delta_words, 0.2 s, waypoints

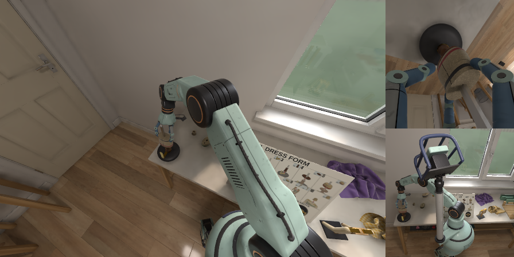R -151 621 441, -14 95 -29, -42 -32 -85, 71, tips 0 -36 147, 43 23 150, -41 22 151. Base. Camera 790, 0 79 61, 100 0 0

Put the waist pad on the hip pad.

R right 0 open 25t500487500i513508499m485508499 B500500500
